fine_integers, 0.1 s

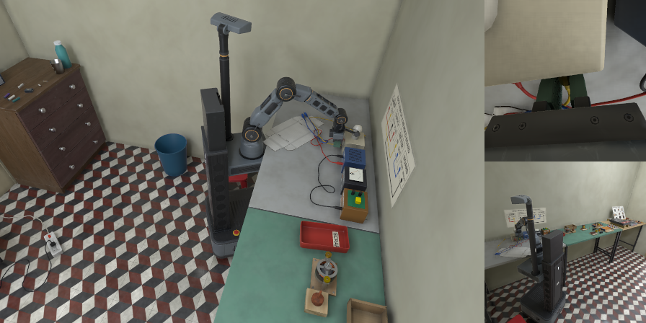R 524 -156 48, 10 -5 -99, -45 -89 0, 13. Base. Camera -318 -1351 1195, 17 71 -69, 97 -22 1
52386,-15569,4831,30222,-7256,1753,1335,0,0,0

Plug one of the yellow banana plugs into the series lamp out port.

52947,-15842,5023,30197,-7252,1943,29,5,0,1
